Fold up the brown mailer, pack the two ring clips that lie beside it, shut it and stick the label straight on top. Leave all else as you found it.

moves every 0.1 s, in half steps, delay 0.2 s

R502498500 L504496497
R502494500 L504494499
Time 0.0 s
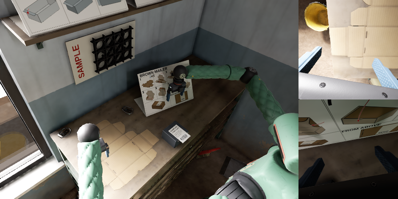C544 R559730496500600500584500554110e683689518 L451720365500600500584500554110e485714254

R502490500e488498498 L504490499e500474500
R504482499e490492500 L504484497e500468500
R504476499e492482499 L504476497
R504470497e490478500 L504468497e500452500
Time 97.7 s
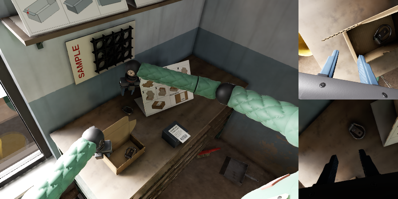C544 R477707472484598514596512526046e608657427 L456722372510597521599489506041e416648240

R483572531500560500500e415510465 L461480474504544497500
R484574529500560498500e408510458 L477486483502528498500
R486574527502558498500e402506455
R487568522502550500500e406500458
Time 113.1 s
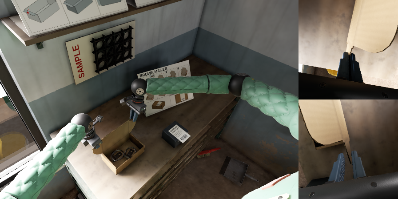C544 R490716427486598484429502571012e624646435 L449717384515598514572499430002e415642254

hold
R504498499500504500500 L504498499500496500500
R507498495500524502500 L508498497500476500500
R511498490500546500500 L509498494502454502500
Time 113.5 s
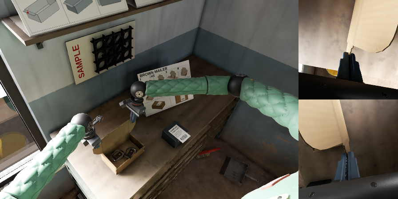C544 R490717427486598485430501571002e624646434 L449717384515598514572499431002e415642254

R512498488500558500500 L513498492502442502500e506514497
R510498486500560500500 L515498494500438500500e507514503
R508498487500562500500 L515498496500438500500e507516507
R506498487500560500500 L515498496500440500500
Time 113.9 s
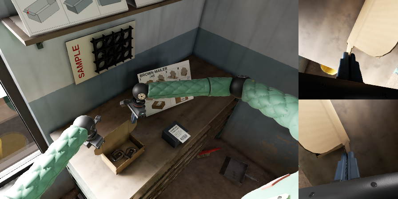C544 R492717425481598491460500592002e629649434 L451717383508598519593500462002e415644251

R506498485500560498500 L518498497500438500500
R504498485500560498500 L518498499500438500500
R502498486500560498500 L518498501500440500500
R502498486500560500500 L518498501500440500500
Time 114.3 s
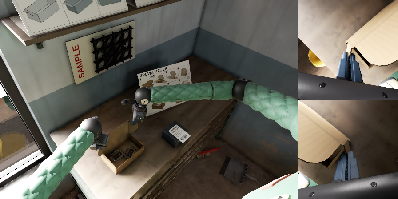C544 R492717422479598499497500600002e630653432 L453717382500598521600500500002e417648251

R500498486500560500500e478522487 L517498503500438500500
R498498486498560500500e473522486 L517498505500438500500
R496498486498562500500e469524483 L515498508500438500500
R496498486500560500500 L515498508500440500500
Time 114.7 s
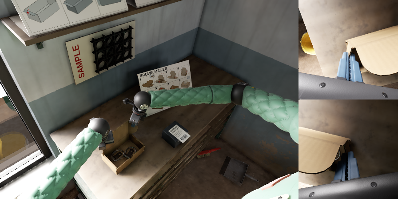C544 R492717419481598509544500590002e628657429 L457717383490598518588500548002e420654254

R494498489500560500500 L514498510502440500500e520528537
R496500486503554504500 L513500506505446503500
R509508482515534520500 L521508493519466517500
R526516474532510535500 L529516477534490535500
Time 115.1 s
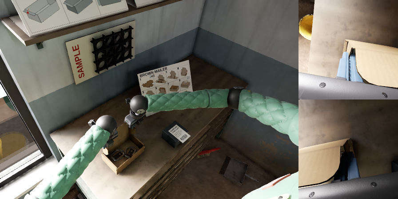C544 R490717417486598516574500567002e623663426 L459717384483598514564500577002e423659259

R539524467541494542500e583534485 L535524466541506544500
R540528469545488543500e582534479 L533528464540512548500
R532532475547488541500 L528532469538512549500
R525534480544490537500 L523536476536510547500e522536472
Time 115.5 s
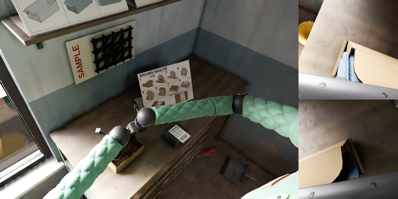C544 R496722411461582541577505563002e639670422 L465721379457582538561496579002e425665250

R522534484542492534500 L519536479531510542500e521536480
R516526487537492529500 L514530484526508536500e520532487
R511516490523494517500 L510520488516506522500
R505504495
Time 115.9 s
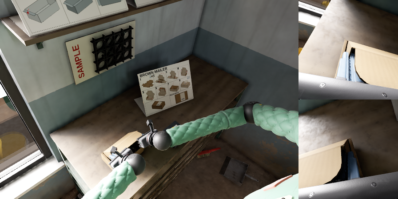C544 R500728408442558557573504569002e650679415 L468727376440558556566497575002e429672244

hold
hold
R502496498500500498512
R505492495497500496500
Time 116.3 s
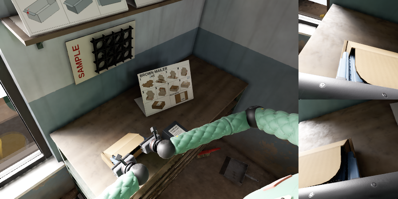C544 R500729407439551560571503570002e652680414 L469729375437551559568498574002e430672244

R521480480
R538468472500498498500
R556474493502498498500e542476511
R561482525501496496500e552460520
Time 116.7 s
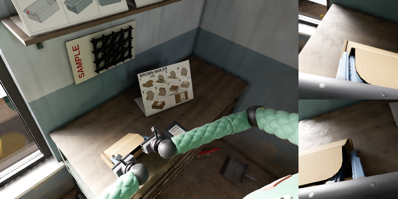C544 R505725404439553559571502571014e655679414 L469729375437551559568498574002e430673244

R544464532501484482500e535432543
R519436517501470465540e504406564
R499414506499462458540e477390573
R487416496499460456540e456394568
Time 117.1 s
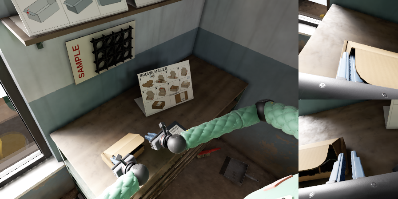C544 R513716409441562551559491580014e662666422 L469729375437551559568498574002e430672244

R467428483499460454540
R447440472498458452540
R431460462499458454540
R427476459499458454540
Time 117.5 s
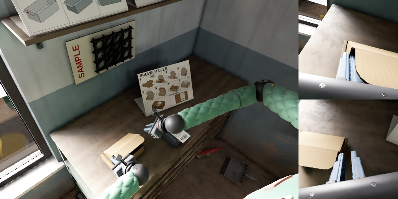C544 R507704407449578537533478592015e650647434 L469729375437551559568498574002e430673244

R427496459499460454540e359450514
R429508461499460456531e355456503
R440526467500468464500e375476492
R457538474500478474500 L502500500500500498512
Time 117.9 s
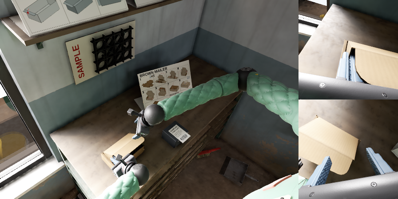C544 R491703399468592524497473596086e622636438 L469729375437551559568498574002e430672244

R481538483500488486500 L502498500498500498500
R498530490 L506494497497500496500
L523478482498502498500
R506504499 L533468464496502501500
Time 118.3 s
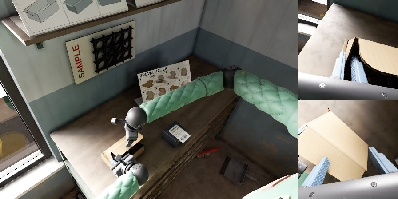C544 R485711395478595521484475595086e611637436 L469729374438552559568497574014e430672244

L510476446e487482468
R504502497 L480488440498506500540e477466447
R507510493502500502500 L485496446490524502540e466446441
R514524486505500503500 L510498460482546501540e462432449
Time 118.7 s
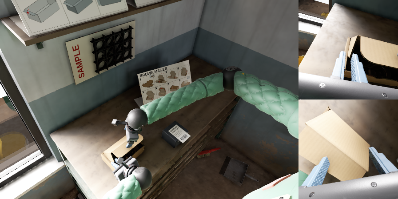C544 R486712395477595521484475595086e611637436 L469725363440554560570500571024e427669236

R523544480507500507500 L520496471478558500535e459420456
R528560475509500509500 L515498479476562500500e458414462
R529568477510500513500 L497500496474562500500
R522562484512500514500 L482504515474560500500
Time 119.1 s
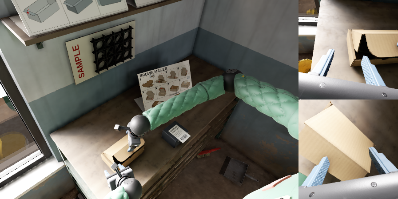C544 R489720391474593525485470594086e614643434 L472725358463562569590508542070e419653225

R517548489512500512500 L474508524474562500500
R509522494512500512500 L472510525475560498500
R506482497512500514500e504500501 L472510525475558498500e475434532
R506448497514500514500 L475508524478556500500e484456537
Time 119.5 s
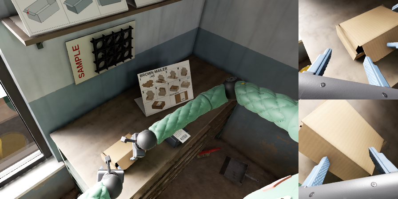C544 R492730389466588533488461591086e617650432 L467727361491574566599512499070e412637226

R504428497514500514500 L481510523478554500500e486462551
R502428500512500512500 L483510523480552499500
R506430497512500512500 L485514523480550499500
R518428487510500511500 L488516526478552500500
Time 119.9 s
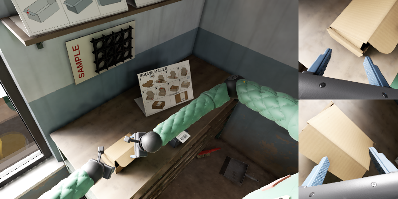C544 R492718388458581541492452587086e619647434 L462730366515584552591508460070e409627234

R525434480507500509500e505484507 L496520527478550500500
R518456485505500505500e499486506 L510526527486534500500
L520532525492518501500
L521532515
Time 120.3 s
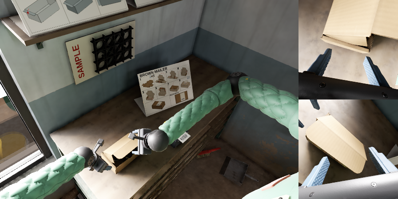C544 R496706386453576545495447584086e621643435 L461736373530590533573501432070e408618252

L514524510
R504498497 L507520503500500500500
L506518501
hold
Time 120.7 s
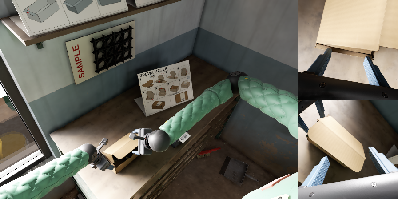C544 R496705385453576545495446584086e621643435 L463740374531590532572500431070e409621257

hold
hold
hold
hold
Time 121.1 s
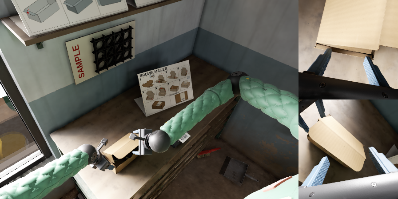C544 R496706385453576545495447584086e621643435 L463740374531589532572500431070e409622257

hold
R492506511505500505500
R483516521507502509500
R485516519
R492508511502500502500
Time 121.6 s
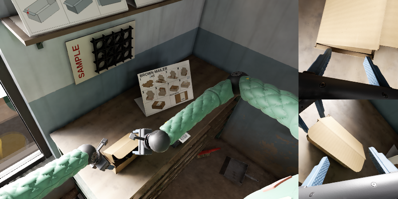C544 R494707387451574547496445583086e621645435 L463740374531589532572500431070e409622257

R495508507
R497516505
R497526507493500491500e488500498
R493534509483500484500e482494499
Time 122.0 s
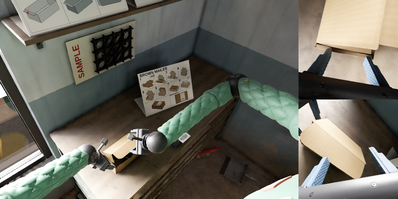C544 R492710389451572548497443582086e620646434 L463740374531589532572500431070e409622257

R490536514483500482500e480494499
R488538516483502484500e481500497
R487538518483502480500
R483538521478500477500
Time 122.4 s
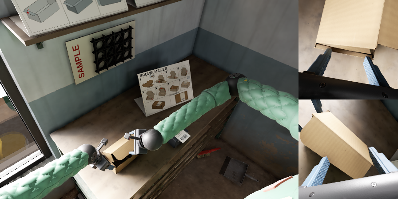C544 R490718391460583539491454588087e617645434 L463740375531589532572500431070e409622257

R481532521476500475500
R481528523476502475500
R483526521478502477500
R490526514483500482500
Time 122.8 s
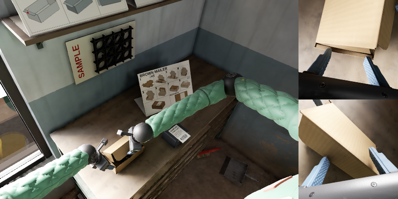C544 R487725394473593526485470594087e612644433 L463740375531589532572500431070e409622257

R497528507490500487500
R501530504495502493500e478508491
R504530499495500495500
R506528497495500495500
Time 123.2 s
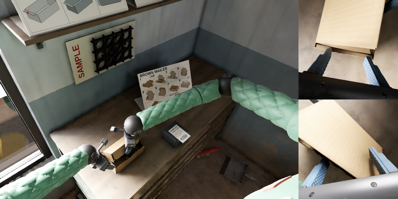C544 R485730396484598515482482597087e607645432 L463740375531589532572500431070e409622257

R511522492493500493500
R514512488491502493500
R518510485489502492500
R520510485488502490500
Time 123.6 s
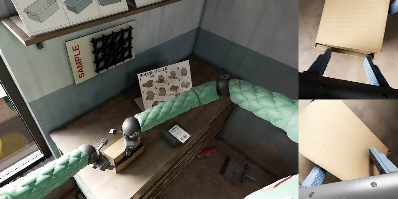C544 R485735396488599512481486597088e606646431 L463740375531589532572500431070e409622257

R518514485486502490500 L506518499
R516516487486502488500
R515522490486502490500
R509522493489504492500
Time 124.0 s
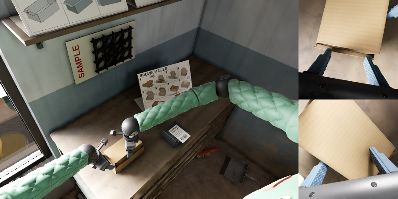C544 R488737393494600506480493598088e605647430 L463740375531589532572500430070e409622257

R507520495
R505518495
R506516497
hold
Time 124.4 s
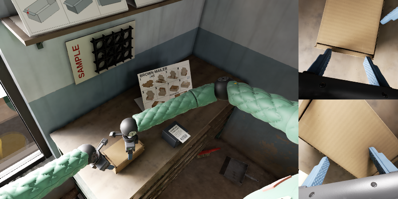C544 R489739393499600502481498598087e605649430 L463740375531589532572500430070e409622257

hold
hold
hold
hold
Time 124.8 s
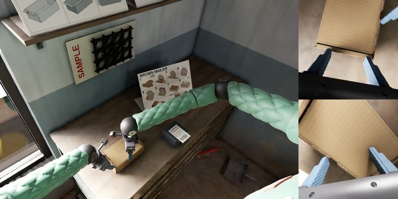C544 R489740393499600500481499598087e605649429 L463740375531589532572500430070e409622257

R504492499 L504496499498500502500
R502470502502500502500 L502472500500500502500
R500440502e496472511 L502442500
R508422499502500502460e501460516 L504422497
R533424501507496503460 L505434495
